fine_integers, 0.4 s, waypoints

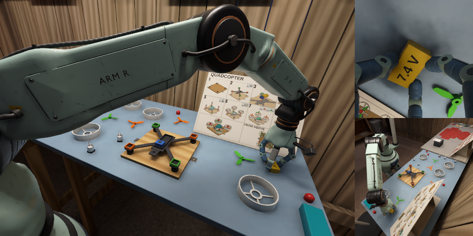R 480 -447 22, 0 -1 -100, -26 96 -1, 33, tips 0 -29 147, 18 13 145, -18 13 145. Base. Camera -82 -297 406, 83 33 -45, 40 -92 7
47994,-44701,2204,4177,-31135,148,3287,0,-2854,14664,1810,1302,14544,-1835,1296,14511,0,0,0

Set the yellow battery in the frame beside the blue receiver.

47847,-43941,5122,3973,-31165,150,1484,0,-1859,14318,1200,493,14262,-1374,603,14296,-3,3,-1
